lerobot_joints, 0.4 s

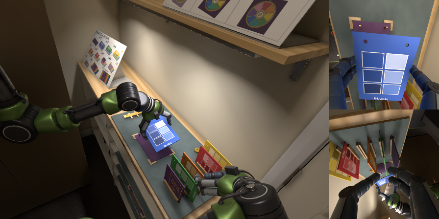R joints 15 11 102 -137 82 7, 558 -181 1049, -9 68 -73, -100 -4 8, 16, tips 0 -17 145, 12 16 147, -12 16 146. L joints -17 -2 114 -16 -59 -162, 552 111 998, 27 -1 -96, 96 -1 27, 103, tips 0 61 145, 12 -60 146, -12 -60 146. Torso joints 735. Camera 263 -350 1527, 44 66 -61, 87 -48 11
{"right_j1.pos": 15.0, "right_j2.pos": 11.4, "right_j3.pos": 102.1, "right_j4.pos": -137.0, "right_j5.pos": 82.2, "right_j6.pos": 6.7, "right_grip.pos": 13, "right_thumb_x.pos": 0.0, "right_thumb_y.pos": -17.1, "right_thumb_z.pos": 145.0, "right_index_x.pos": 11.5, "right_index_y.pos": 15.8, "right_index_z.pos": 146.8, "right_middle_x.pos": -11.5, "right_middle_y.pos": 15.9, "right_middle_z.pos": 146.2, "left_j1.pos": -17.3, "left_j2.pos": -1.7, "left_j3.pos": 113.8, "left_j4.pos": -15.9, "left_j5.pos": -58.7, "left_j6.pos": -161.5, "left_grip.pos": 82, "left_thumb_x.pos": 0.0, "left_thumb_y.pos": 60.7, "left_thumb_z.pos": 145.3, "left_index_x.pos": 11.5, "left_index_y.pos": -59.6, "left_index_z.pos": 146.3, "left_middle_x.pos": -11.5, "left_middle_y.pos": -59.7, "left_middle_z.pos": 146.4, "t1.pos": 735.1}

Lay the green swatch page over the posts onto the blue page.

{"right_j1.pos": 17.7, "right_j2.pos": 8.1, "right_j3.pos": 101.0, "right_j4.pos": -133.9, "right_j5.pos": 77.6, "right_j6.pos": -1.5, "right_grip.pos": 13, "right_thumb_x.pos": 0.0, "right_thumb_y.pos": -17.6, "right_thumb_z.pos": 144.9, "right_index_x.pos": 11.5, "right_index_y.pos": 16.1, "right_index_z.pos": 146.0, "right_middle_x.pos": -11.5, "right_middle_y.pos": 16.6, "right_middle_z.pos": 146.2, "left_j1.pos": -15.1, "left_j2.pos": 4.0, "left_j3.pos": 103.2, "left_j4.pos": -12.8, "left_j5.pos": -68.2, "left_j6.pos": -161.3, "left_grip.pos": 70, "left_thumb_x.pos": 0.0, "left_thumb_y.pos": 46.5, "left_thumb_z.pos": 146.8, "left_index_x.pos": 11.5, "left_index_y.pos": -47.6, "left_index_z.pos": 147.6, "left_middle_x.pos": -11.5, "left_middle_y.pos": -47.6, "left_middle_z.pos": 147.6, "t1.pos": 735.1}
